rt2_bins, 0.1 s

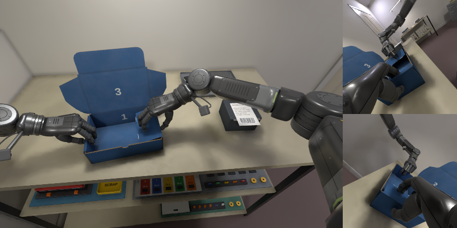R 491 -48 65, -1 30 -95, -3 95 30, 50, tips 15 15 124, 24 78 125, 7 81 126, -10 40 66, -22 39 60. L 489 174 45, 4 -38 -92, -2 92 -38, 3, tips 13 -40 122, 26 -57 125, 5 -58 125, -11 -46 60, -21 -42 51. Base. Head -13 42. Camera 116 -19 527, 67 -16 -73, -22 -98 2

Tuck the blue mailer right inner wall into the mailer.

0 128 128 126 109 128 128 129 128 129 128 127 131 128 128 128 128 128 128 128 128 128 128 128 128 128 128 128 128 254 128 128 128 128 128 128 128 128 128 128 128 128 128 128 128 128 128 128 128 128
